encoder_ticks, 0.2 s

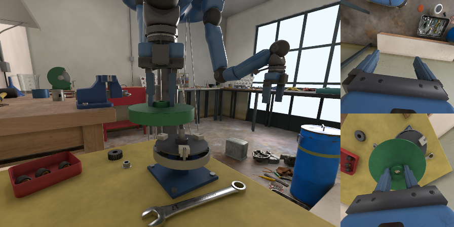R joints 18 30 83 -1 -113 10, 577 -376 202, 0 -1 -100, 47 88 -1, 37. L joints 3 12 104 0 -115 -3, 493 237 163, 0 0 -100, 0 100 0, 94. Torso joints 834. Base. Camera 906 -533 248, -86 47 -20, 48 88 1
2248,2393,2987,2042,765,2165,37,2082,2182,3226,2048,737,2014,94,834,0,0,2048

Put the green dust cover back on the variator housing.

2204,2374,3009,2046,767,2211,27,2082,2181,3227,2048,737,2014,94,834,0,0,2048
